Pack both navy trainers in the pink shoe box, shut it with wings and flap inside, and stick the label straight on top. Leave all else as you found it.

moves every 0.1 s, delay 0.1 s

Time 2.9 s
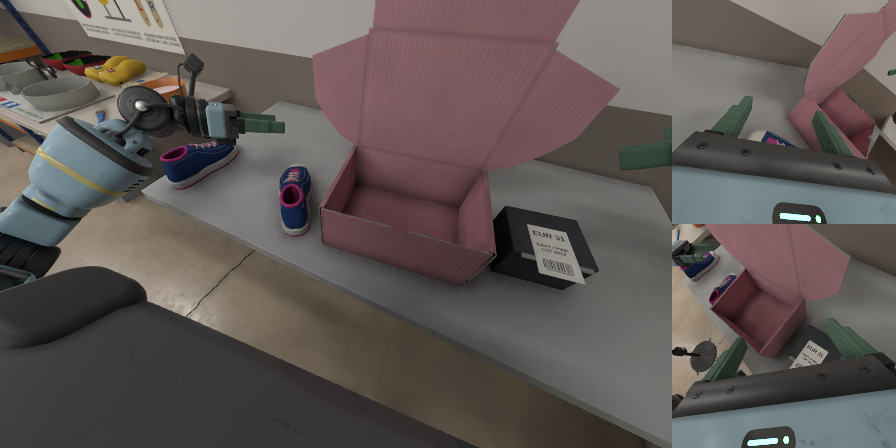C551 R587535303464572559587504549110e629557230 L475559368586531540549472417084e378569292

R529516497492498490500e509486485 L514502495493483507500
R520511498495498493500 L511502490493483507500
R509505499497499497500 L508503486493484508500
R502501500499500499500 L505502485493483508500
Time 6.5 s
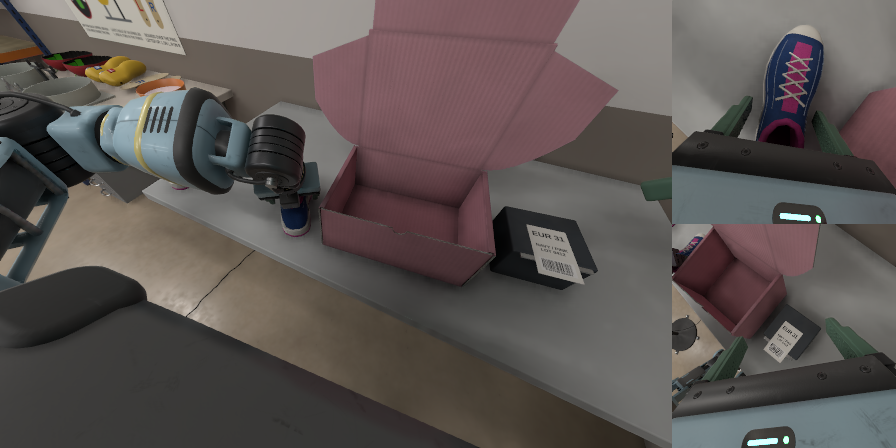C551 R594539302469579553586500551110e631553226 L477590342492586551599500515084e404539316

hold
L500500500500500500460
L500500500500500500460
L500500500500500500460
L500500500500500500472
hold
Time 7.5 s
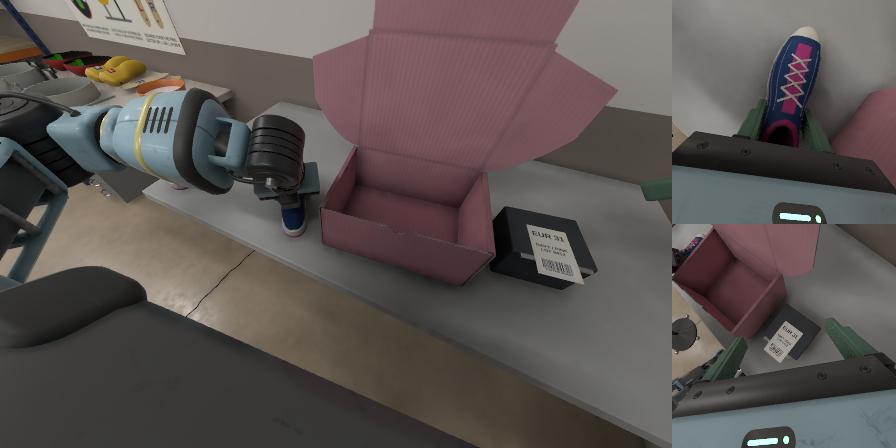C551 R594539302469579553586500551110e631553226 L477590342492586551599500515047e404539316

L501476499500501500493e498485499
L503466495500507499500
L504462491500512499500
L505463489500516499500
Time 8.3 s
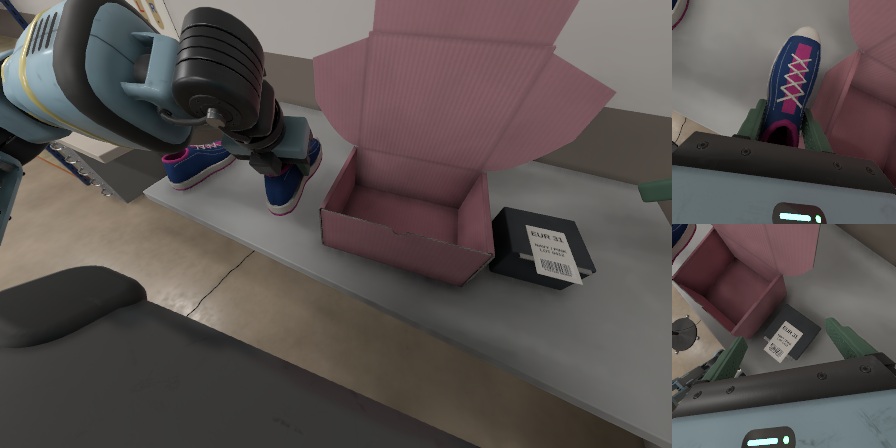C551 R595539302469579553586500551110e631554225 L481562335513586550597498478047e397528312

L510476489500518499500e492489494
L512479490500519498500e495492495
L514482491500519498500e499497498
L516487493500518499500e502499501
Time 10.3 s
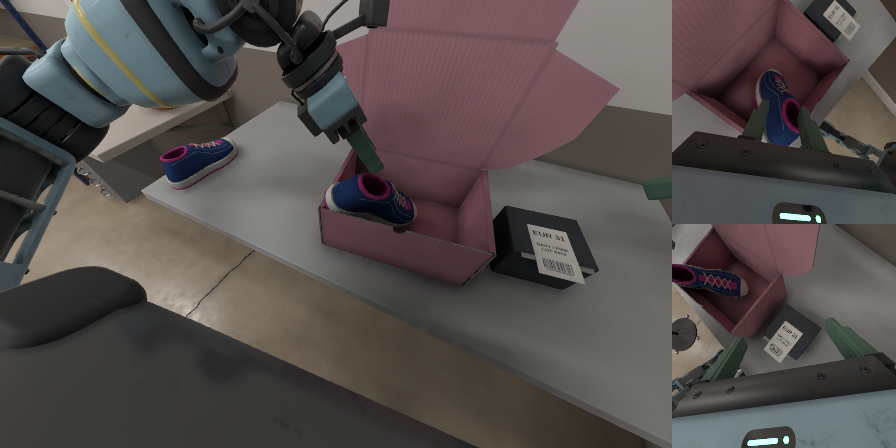C551 R594538302469579553586500551110e631553226 L515552324557582500512492401040e411531318

hold
hold
L500502499502499503538
L501503498504499507500
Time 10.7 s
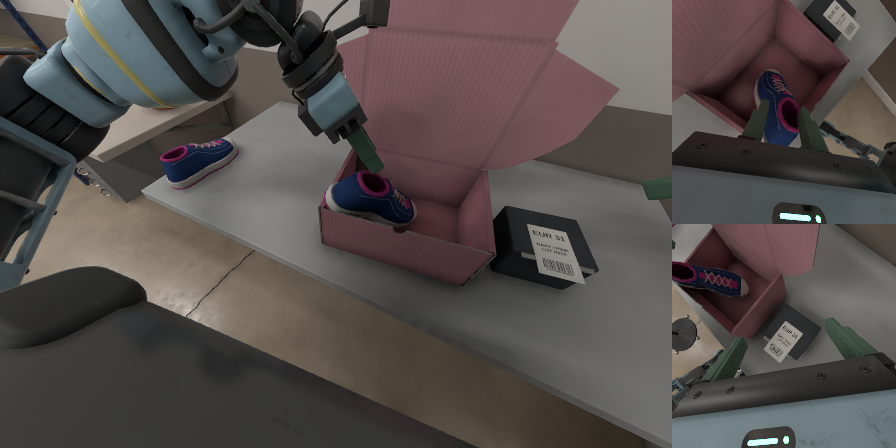C551 R594538302469579553586500551110e631553226 L515552324555583501512494401046e412530318

L503504497506498512500
L504505497507497515500
L504506496508496516500
L503506496509496516500
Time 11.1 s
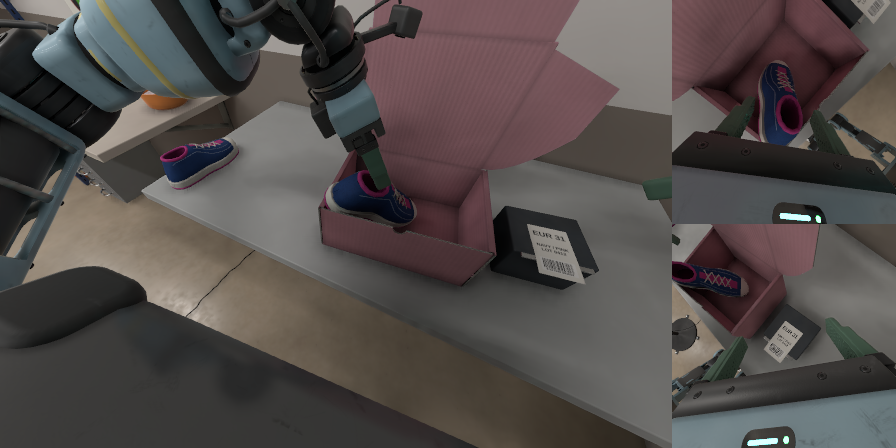C551 R594538302469579553586500551110e631553226 L517555322534593514516509402078e422523319

L502506497509497516500
L503506497509497517500
L503507497508497517500
L503509498508497516500
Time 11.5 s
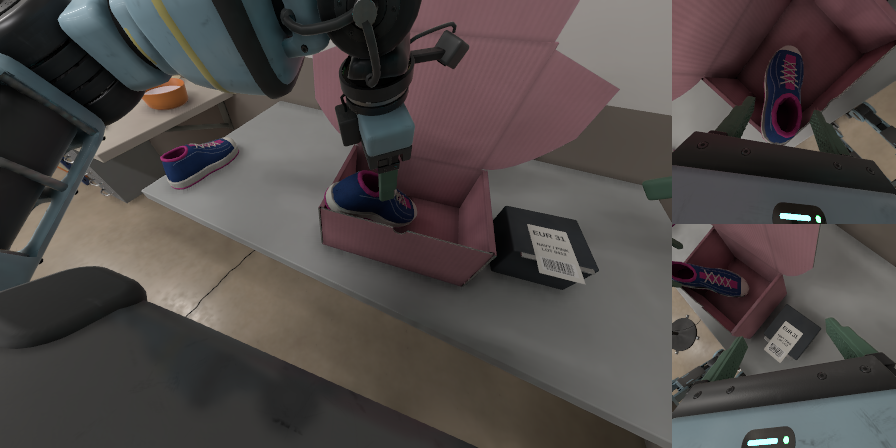C551 R594538302469579553586500551110e631553226 L518557321512596526516523404078e436516319

L502515501508497514500
L501521504506498511500
L500526507503498506500e510506501
L499527509501499502500e503508502
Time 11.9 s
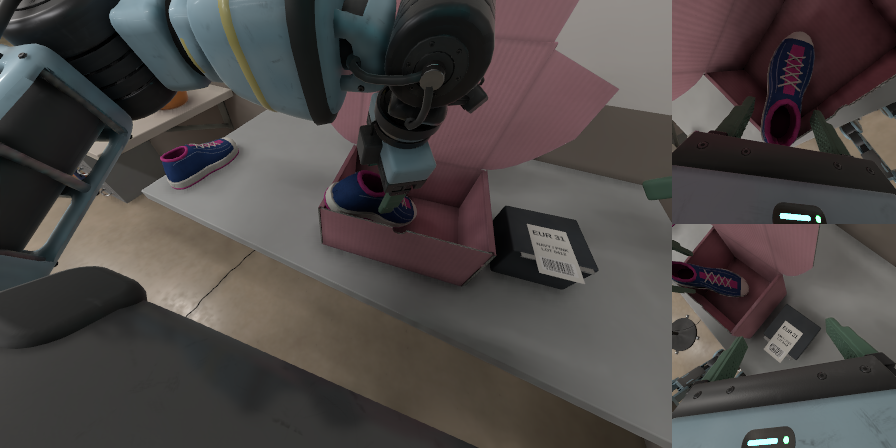C551 R594538302469579553586500551110e631553226 L518566323496594534515534407078e445516318

L499522508e499510503
L499516506
L500509503
hold
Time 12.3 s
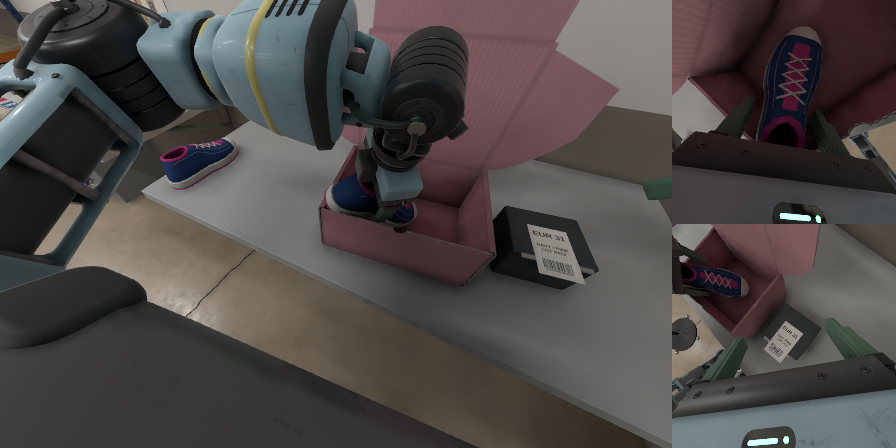C551 R594538302469579553586500551110e631553226 L518573325496594534515534407078e444519319

hold
L499500500
L499500501500500500460
hold
L500500500
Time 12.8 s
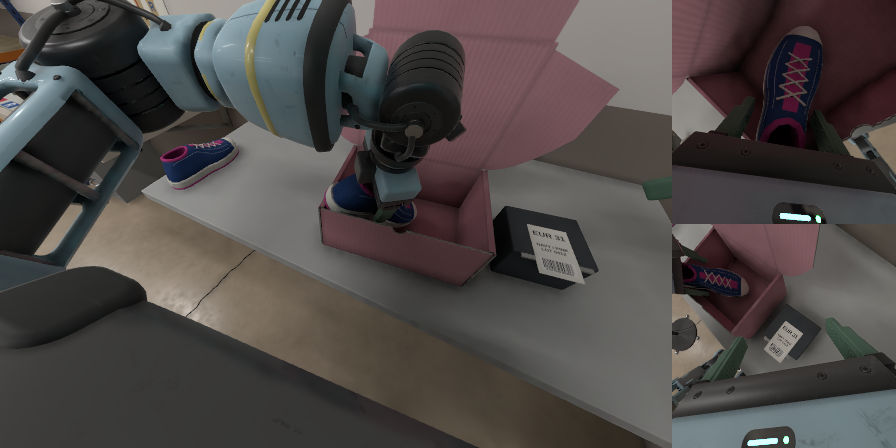C551 R594538302469579553586500551110e631553226 L518573325496594534515534407067e444519319

hold
hold
hold
hold
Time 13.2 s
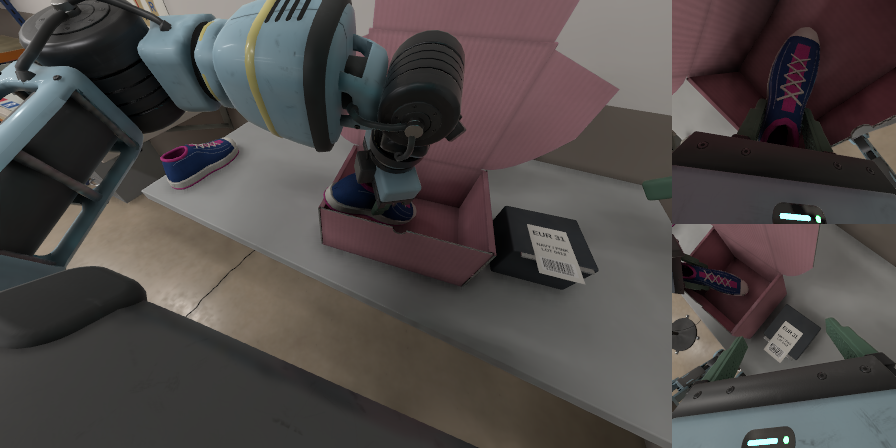C551 R594538302469579553586500551110e631553226 L518573325496594534515534407047e444519319

L504498500499502498500
L509495500497505496500
L512494500494507493500
L514494499492509491500
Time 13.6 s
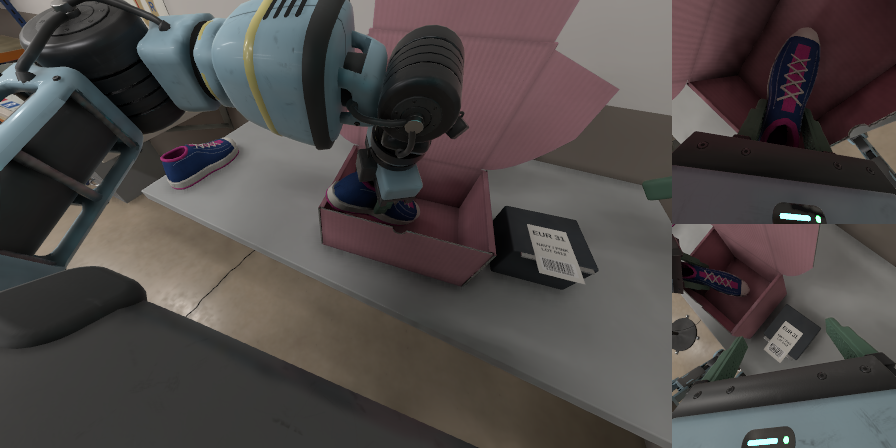C551 R594538302469579553586500551110e631553226 L521571325503595530511529405046e443521320

L513498498492510490500
L510502498492511489500
L507505498492511489500
L506506497491511490500
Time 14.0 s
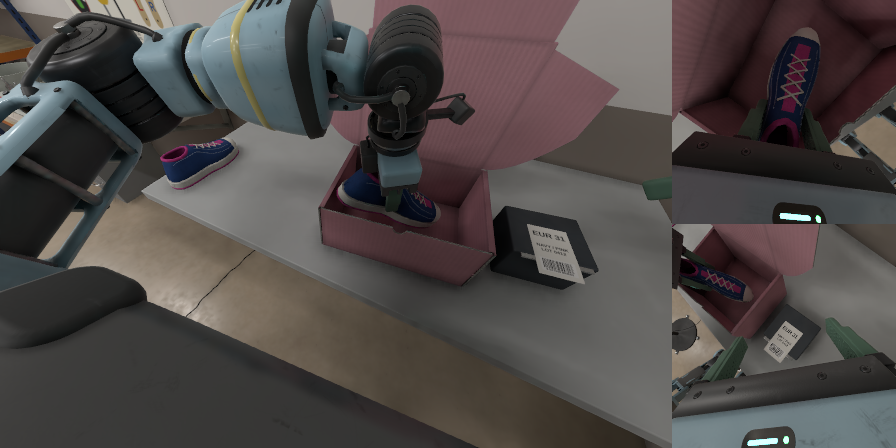C551 R594538302469579553586500551110e631553226 L525572325519597517501518402046e437527321

L506507496491511490500
L505507497492510489500
L504508497492510489500
L504509496491511490500
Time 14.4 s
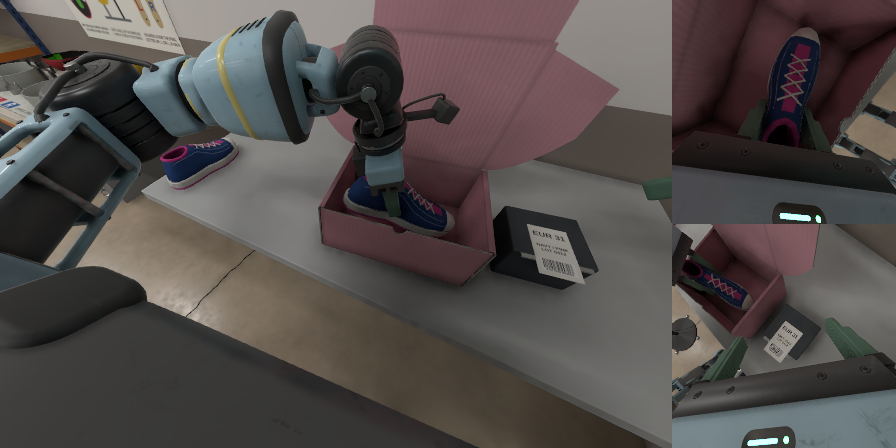C551 R594538302469579553586500551110e631553226 L528575323538593499485505401046e431535322

L504512496491511490500
L503515495492510490500
L501519495493508491500
L500521495495507494500
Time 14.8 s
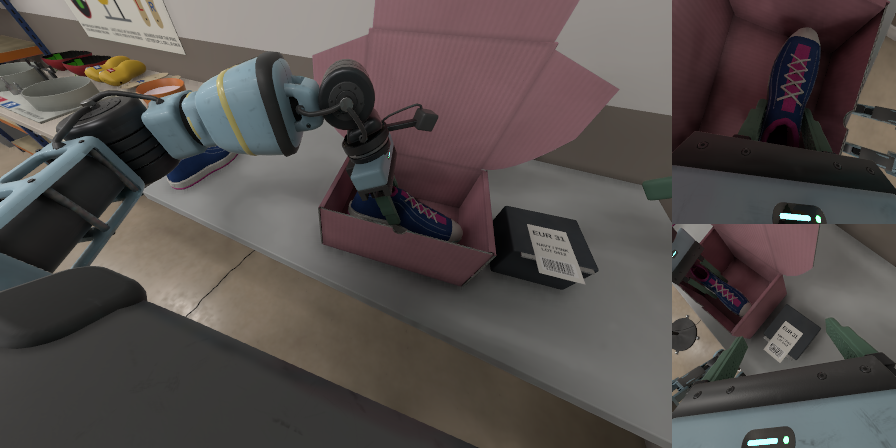C551 R594538302469579553586500551110e631553226 L529582321549585481470496405046e426546321

L500518497497504497500
L501514499
L500508500
hold
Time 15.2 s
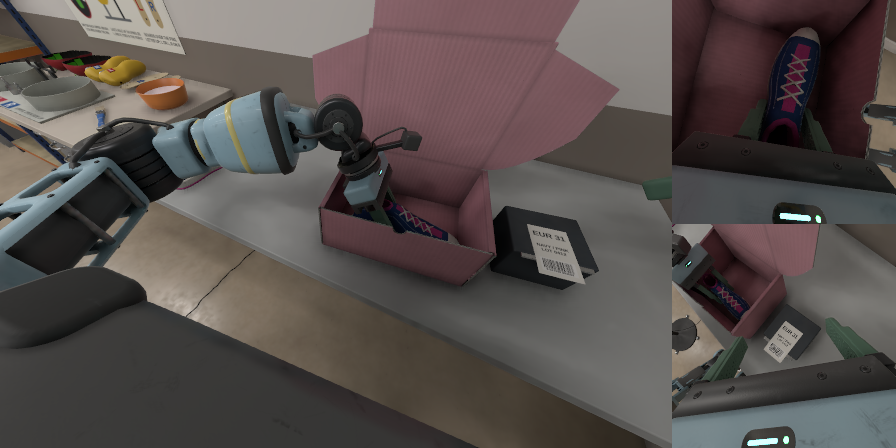C551 R594538302469579553586500551110e631553226 L529588320550583477467494406046e426551321

hold
L500501500499500499516
hold
L500501500500500500500
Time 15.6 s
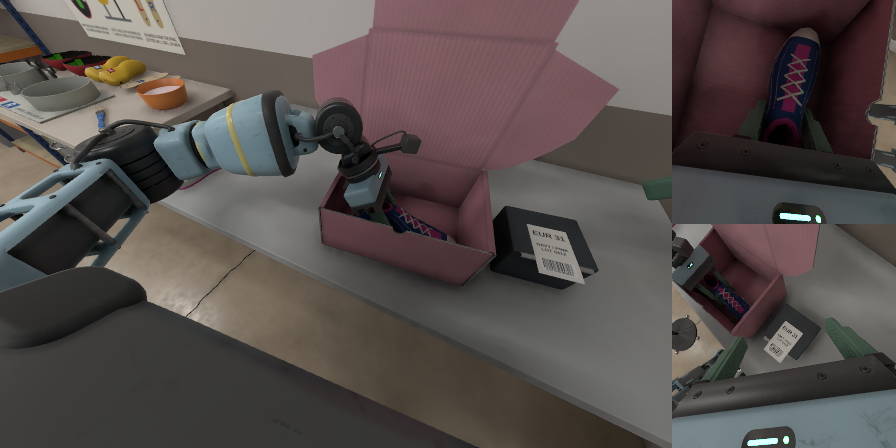C551 R594538302469579553586500551110e631553226 L529588320551583477467494406063e425551321

hold
L500497500e501494501
L500488500
L500477500
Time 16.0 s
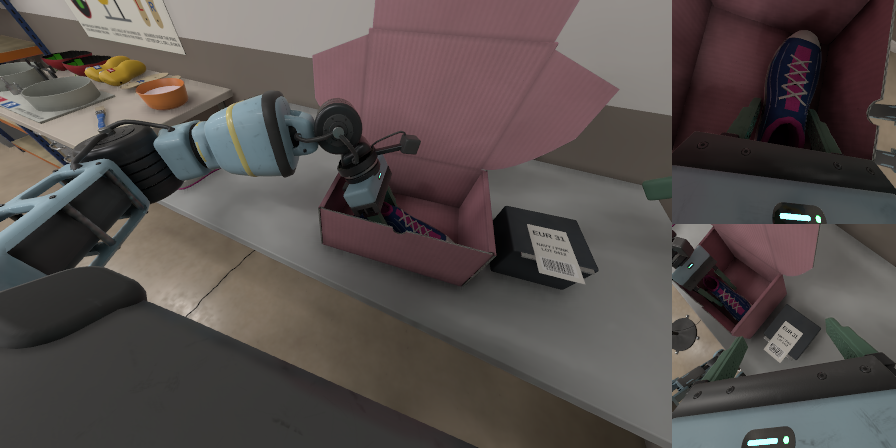C551 R594538302469579553586500551110e631553226 L529587320551583477466494406062e425549321

L501466500
L500458503
L496455508500498500500
L489456512500495500500
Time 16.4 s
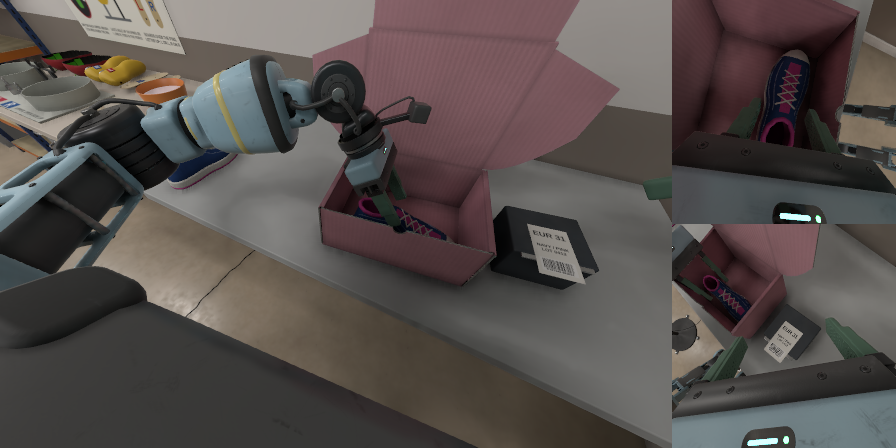C551 R594538302469579553586500551110e631553226 L529569322551583478468494406062e426541322

L473470515500490499500
L458485517501485499500
L450495518501482499500e447496486
L450496517501482499500e446497482
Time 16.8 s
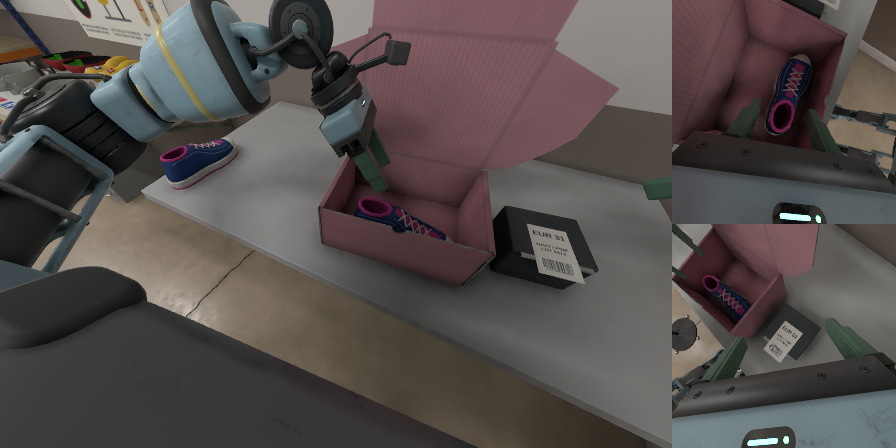C551 R594538302469579553586500551110e631553226 L516560328555583487484496401062e410537318

L450496517501482499500e452498480
L450496517501482499500e454500477
L449496518501482499500e456498474
L449497517501483499500e459499472
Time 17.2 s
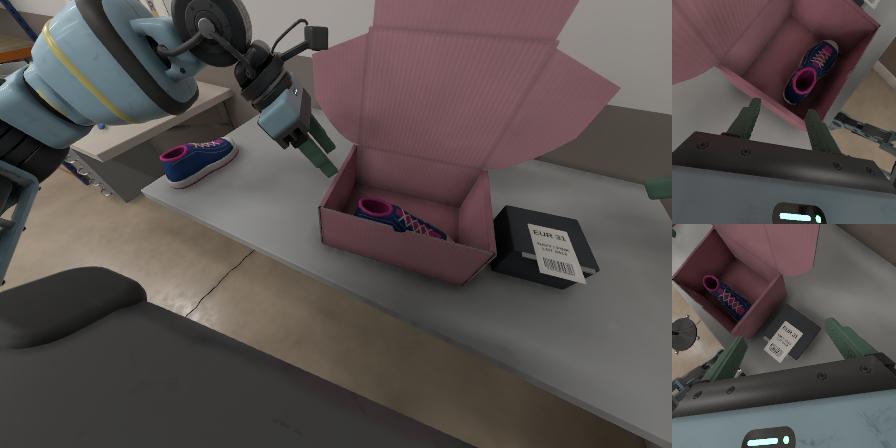C551 R594538302469579553586500551110e631553226 L493558335558582505512497401062e389536308

L449498517501483499500
L449499517501483500500
L448499518501484500500
L448500518501485499500
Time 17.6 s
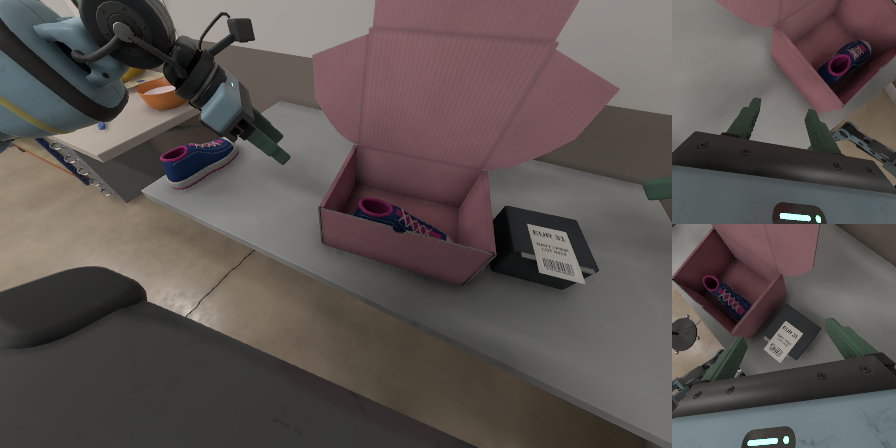C551 R594538302469579553586500551110e631553226 L468558344555581522539499408062e375537295

L448501518501486499500
L448502517501486500500
L449503517501487500500
L449504517501487499500
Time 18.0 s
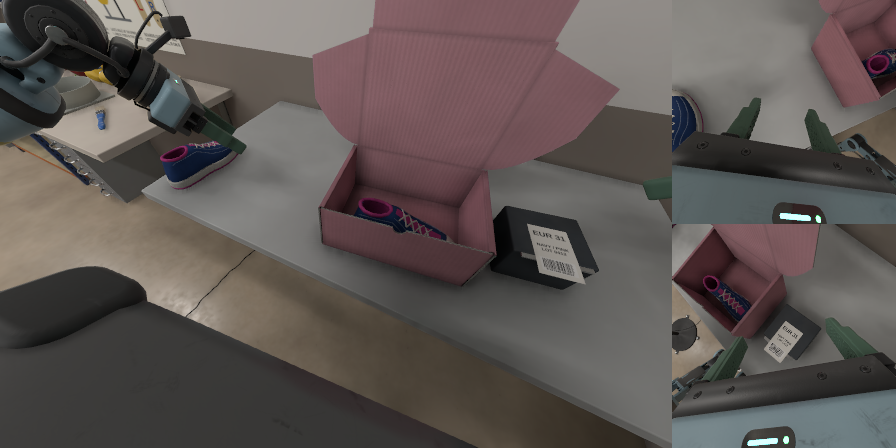C551 R594538302469579553586500551110e631553226 L448558350550580533556500417062e365538282

L448505518501487499500
L448505518501488500500
L448506517501488500500
L449505517501489499500
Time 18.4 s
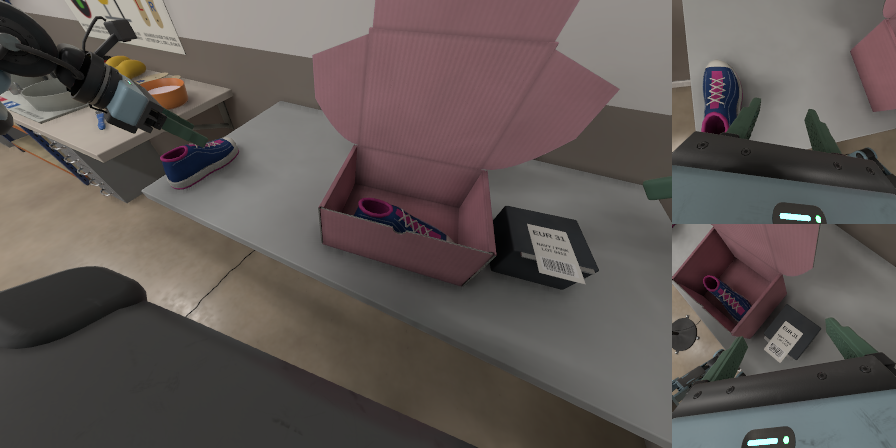C551 R594538302469579553586500551110e631553226 L423561359543579544572500430062e359538272

L449505517501489499500
L450505516501489500500
L460505513501490500500
L472503509500493500500
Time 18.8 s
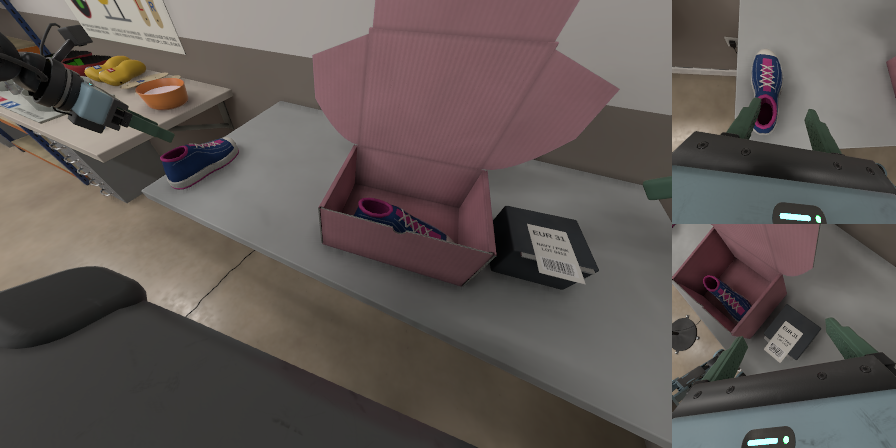C551 R594538302469579553586500551110e631553226 L403563366536578552582500442062e357537266

L485502505e499503500
L495500502500499500500e499503500
Le499502500
hold
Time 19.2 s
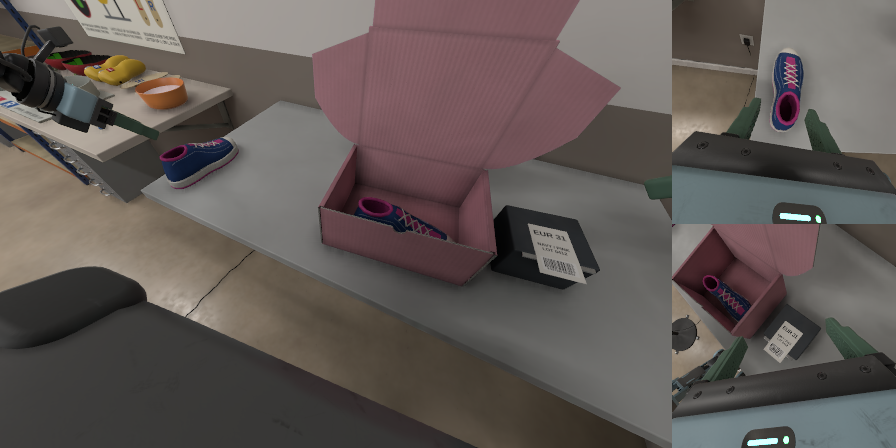C551 R594538302469579553586500551110e631553226 L398563367535578553583500445062e357538266

hold
L504508502498500501522
L508516505496499502500
L513526508494499504500
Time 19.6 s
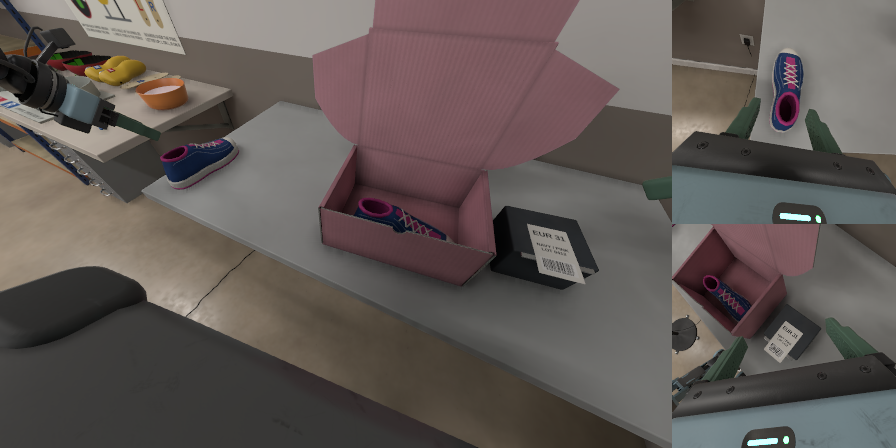C551 R594538302469579553586500551110e631553226 L400566368534579551584499445085e358538268

L515532510494499505500
L514533513495499503500
L512531514497499502500
L510527513
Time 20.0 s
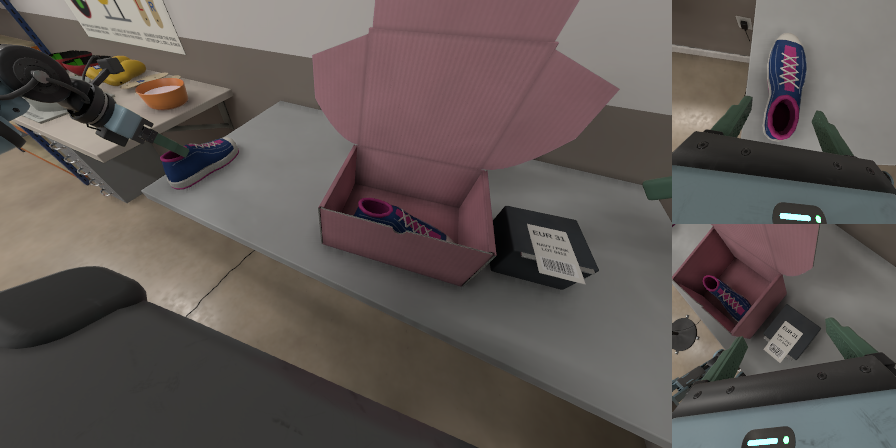C551 R594538302469579553586500551110e631553226 L405579372529584545584500446084e362540277

L508523512
L506518510
L504513507
L502507504
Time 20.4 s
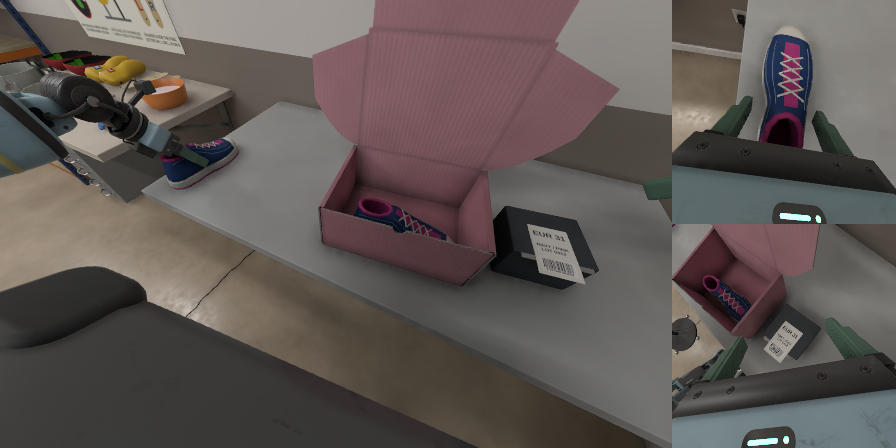C551 R594538302469579553586500551110e631553226 L409588377528585545584500446084e364542281

hold
hold
hold
L500500499500500500460
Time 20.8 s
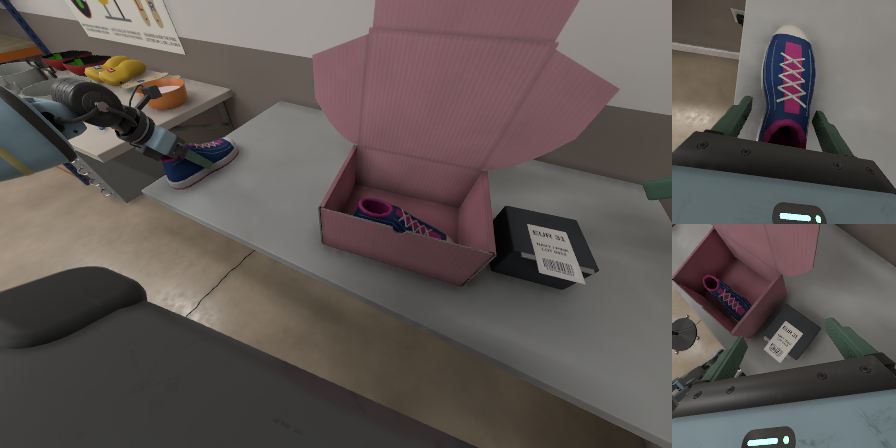C551 R594538302469579553586500551110e631553226 L409589378528585545584500446083e364542281

L500500500500500500460
L500500500500500500464
hold
hold
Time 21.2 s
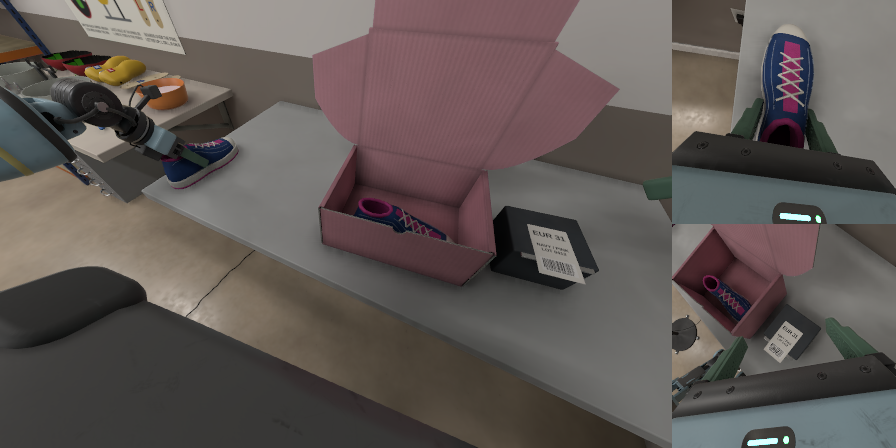C551 R594538302469579553586500551110e631553226 L409589377528585545584500446049e364542281

hold
hold
hold
L500488500
L503476498500501500500
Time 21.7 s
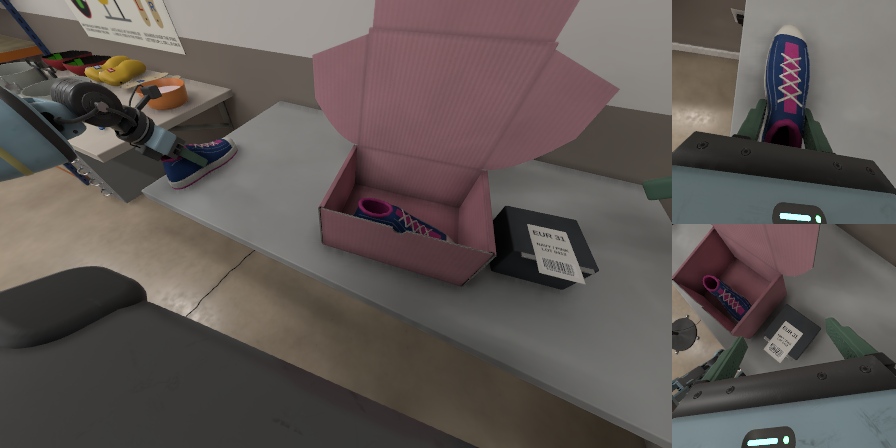C551 R594538302469579553586500551110e631553226 L409586377528585545584500446047e364541281

L517470492500506500500
L533472485501512499500
L544476480502516499500
L547479478501518499500
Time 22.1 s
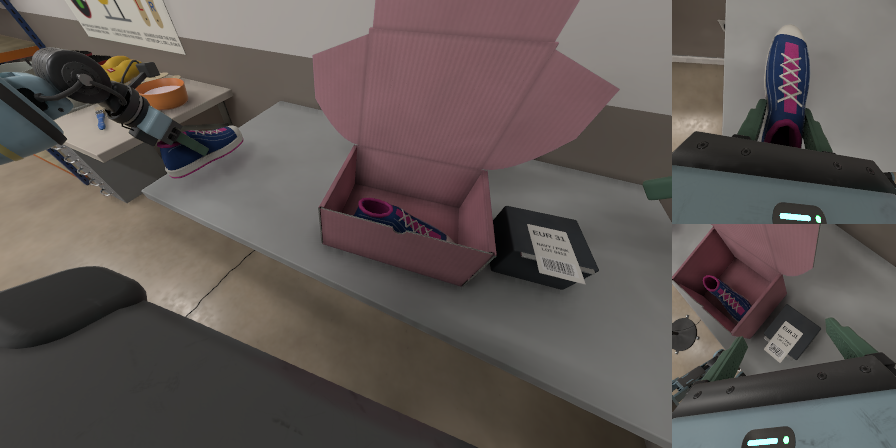C551 R594538302469579553586500551110e631553226 L421576372535584541575500434047e365540282

L550480477501519499500e505496510
L549482477501519499500e507495511
L549481476502519499500
L549482476502519499500
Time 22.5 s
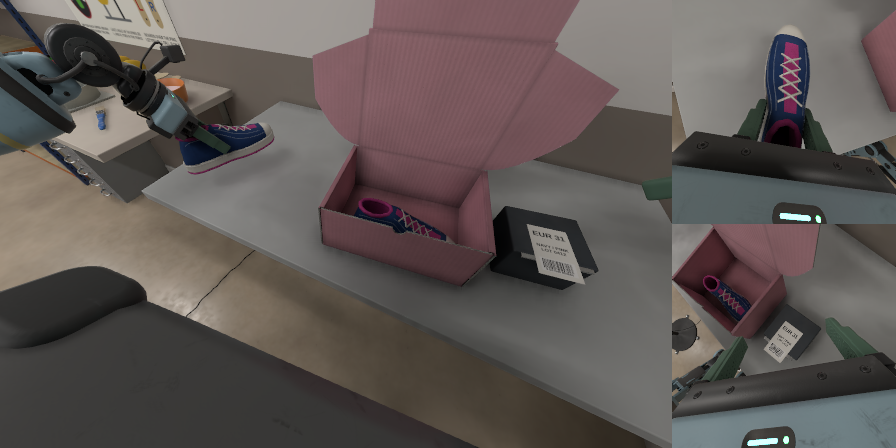C551 R594539302469579553586500551110e631553226 L443568362547583531554501416047e368539287

L549481476501519499500
L549481477501519499500
L549481476501520499500
L548481476501520498500e521493522
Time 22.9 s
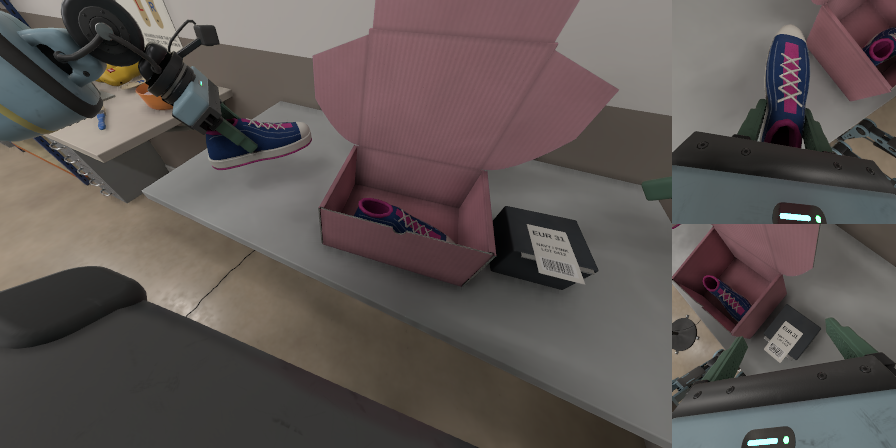C551 R594539302469579553586500551110e631553226 L467558350556582515523502403047e376538297

L548481476502519498500
L548481476502518499500
L549482477501518499500
L549484479501518499500
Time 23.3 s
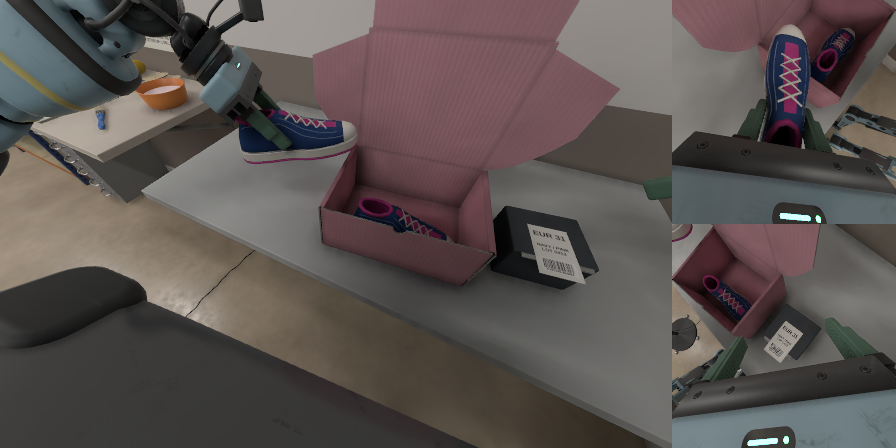C551 R594538302469579553586500551110e631553226 L485551341559581503499504400047e388535307

L551489482501516499500e539492523
L552494486501514499500
L554501491501512499500
L554507496501510499500
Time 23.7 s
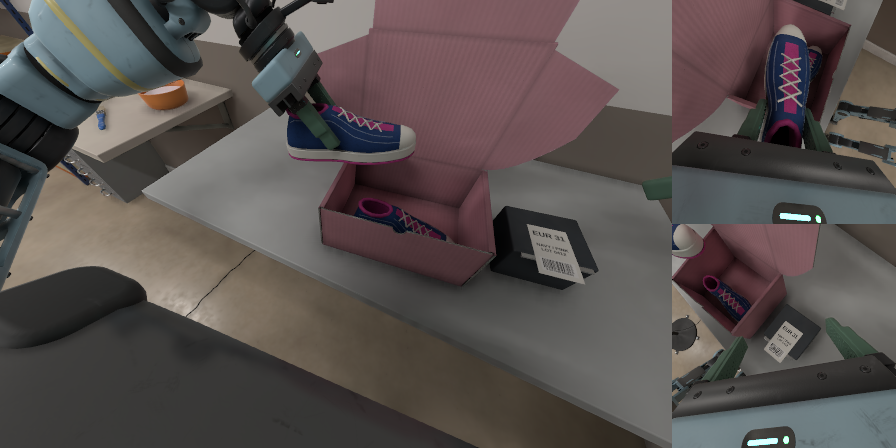C551 R594538302469579553586500551110e631553226 L508549335559580491477506403047e407533317

L553511500501508499500
L550512502501506499500
L541511503501504499500
L529508502501503500500
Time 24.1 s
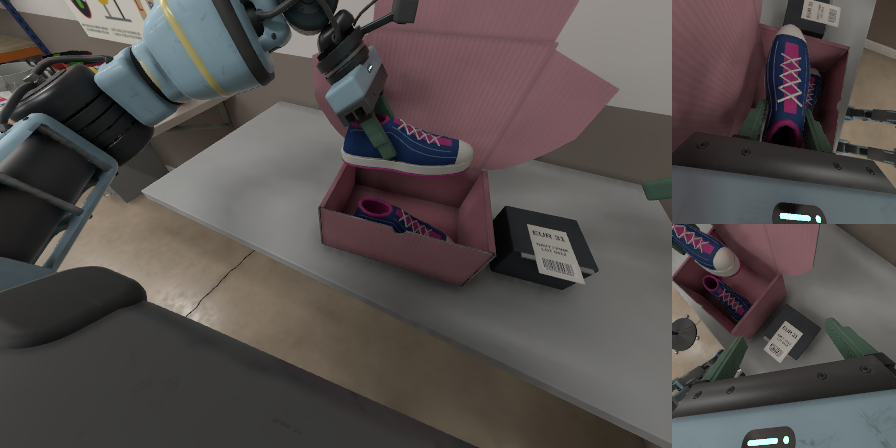C551 R594538302469579553586500551110e631553226 L529554335559580485467507406047e427534321

L514504501500502500500
L504501501
hold
hold
L500509501e497501500
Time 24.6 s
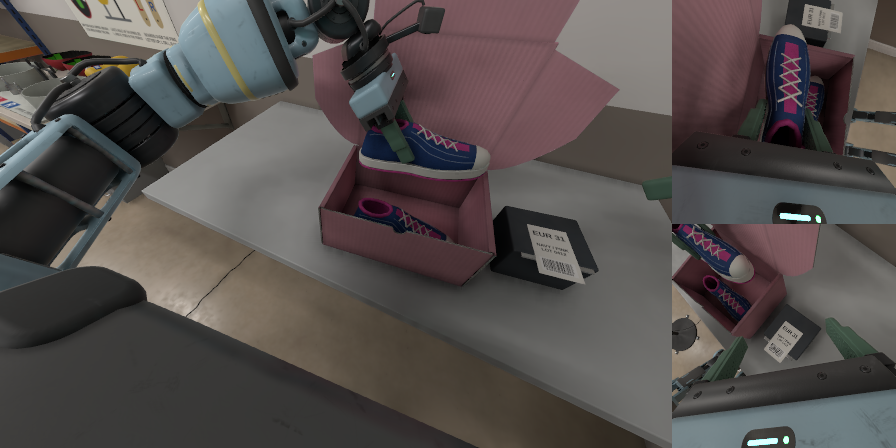C551 R594538302469579553586500551110e631553226 L533555335558580484466507406047e431535322

L501519502501500502500
L503531504502500504500
L504539505502500505500
L504544504501500504500
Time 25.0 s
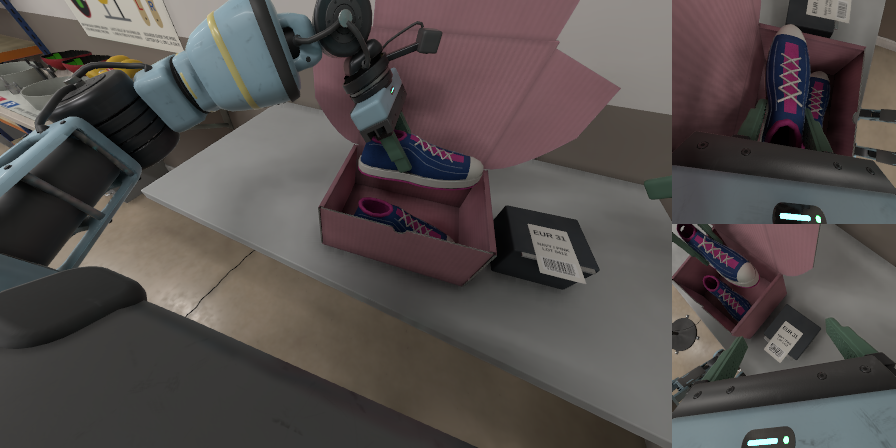C551 R594538302469579553586500551110e631553226 L534565336555582486465507406047e432538322

L502540503501499503500
L501537502
L500531501
L500524500
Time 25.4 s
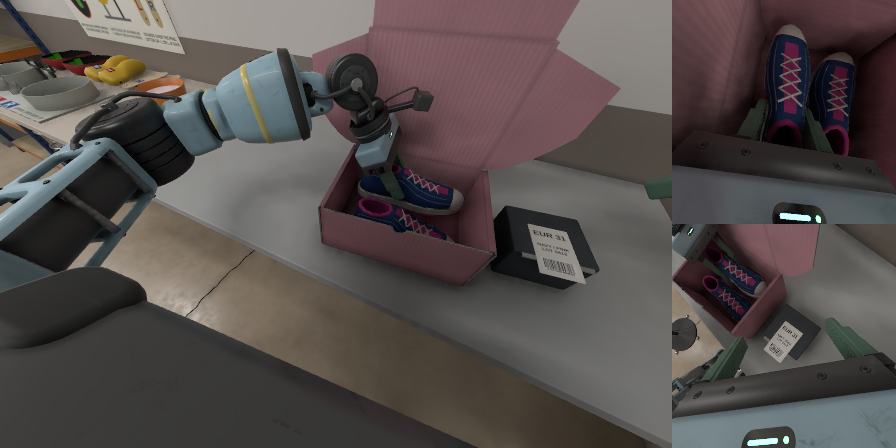C551 R594538302469579553586500551110e631553226 L535582337552585487466507406047e433545322

L500515500
L500508500
L500502500
hold
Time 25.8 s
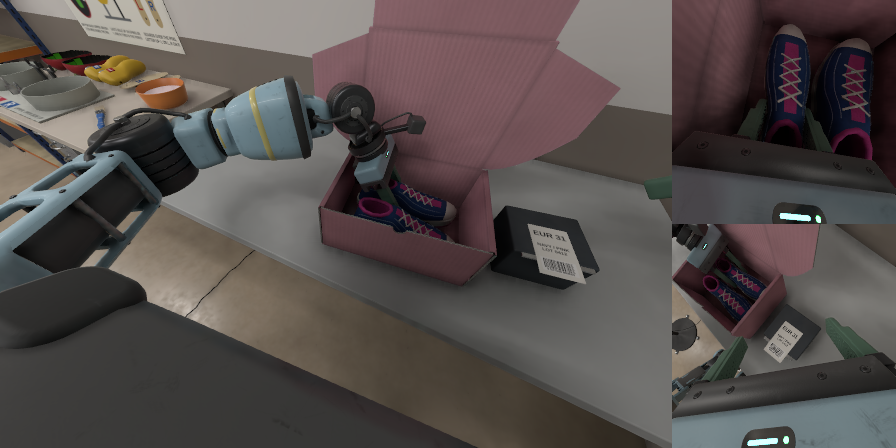C551 R594538302469579553586500551110e631553226 L535587337552584487466507406047e433547322

hold
L500501500501501500515
hold
L500500500500500500500
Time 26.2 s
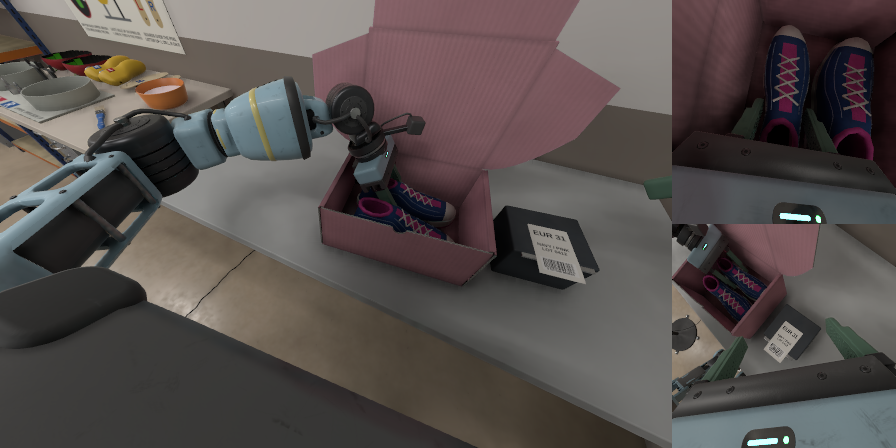C551 R594538302469579553586500551110e631553226 L535588337552584487465507407062e433548322

hold
L500493500
L500482500
L500469499
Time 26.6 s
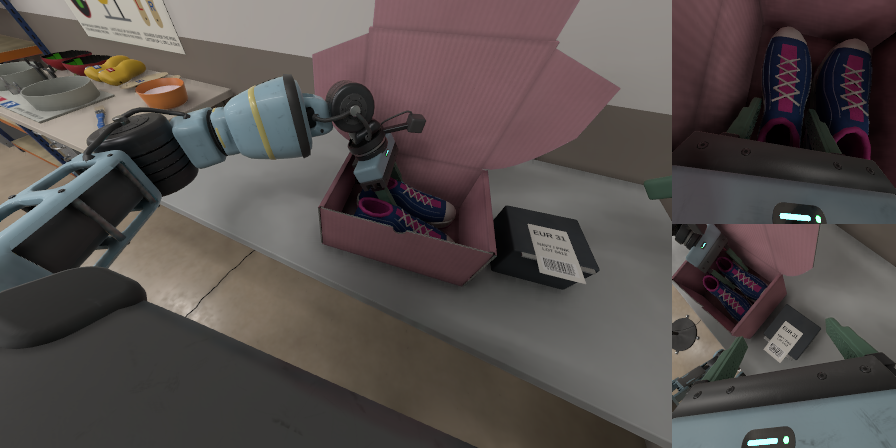C551 R594538302469579553586500551110e631553226 L534584337552584487465507406062e433546322

L499459497e502476501
L495454496500500501500
L488452495
L476458500499500501500
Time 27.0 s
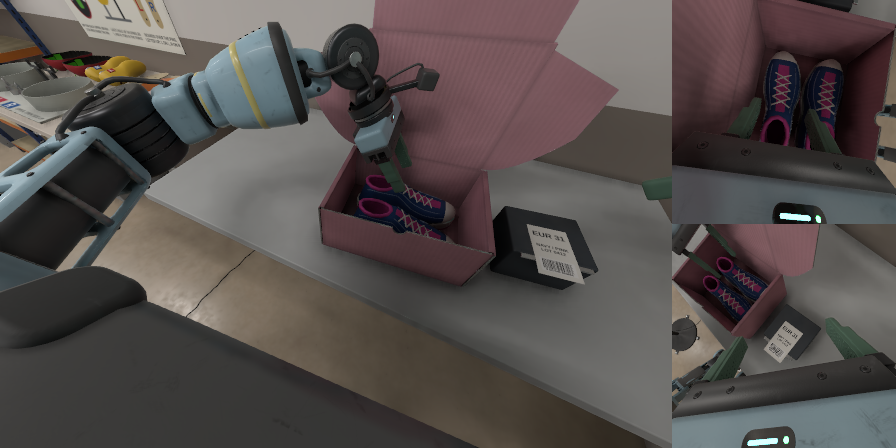C551 R594539302469579553586500551110e631553226 L531563336551585487465507406062e432536322

L462468509499500502500
R500500503500498499500 L454477515498500502500
R501500509499494499500e500492504 L451480517498500502500
R503500516498490498500e497487512 L451480517498500502500
